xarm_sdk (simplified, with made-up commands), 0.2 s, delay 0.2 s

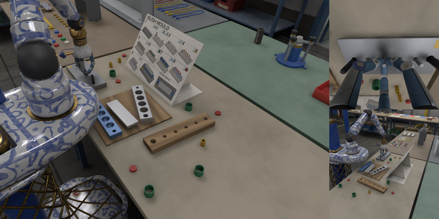R 353 283 48, -1 -1 -100, 67 74 -1, 3, tips 0 -9 145, 8 5 146, -9 6 145. Base. Camera -172 -701 707, 58 50 -64, 68 -73 3
arm.set_servo_cartesian([353.0, 283.2, 48.5, -179.4, 0.1, 138.1])
arm.set_gripper_position(19)
arm.move_thumb(0.0, -9.3, 145.0)
arm.move_index(7.8, 4.5, 145.5)
arm.move_middle(-8.9, 5.6, 145.5)
base.move(0.0, 0.0, 0.0)

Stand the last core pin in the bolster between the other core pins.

arm.set_servo_cartesian([352.8, 282.7, 52.6, -179.0, 0.3, 138.1])
arm.set_gripper_position(38)
arm.move_thumb(0.0, -10.8, 145.2)
arm.move_index(8.9, 5.4, 145.7)
arm.move_middle(-10.7, 6.6, 146.0)
base.move(-0.1, -0.1, 0.0)
